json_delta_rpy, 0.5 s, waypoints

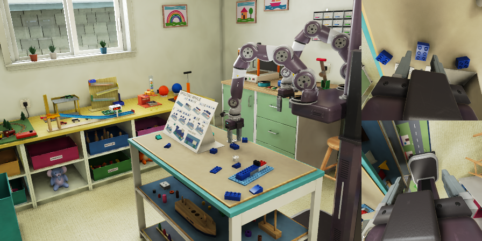R 349 -21 165, 0 0 -100, 0 -100 0, 94. L 343 389 59, 1 0 -100, 5 100 0, 49. Base. Camera -952 1495 731, 82 -48 -31, -52 -85 -5

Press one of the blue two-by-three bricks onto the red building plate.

{"right": {"position": {"x": -0.3, "y": 0.1, "z": 0.1}, "rotation": {"roll": 0.1, "pitch": 0.0, "yaw": 0.0}}, "left": {"position": {"x": -1.4, "y": 0.1, "z": -27.6}}}
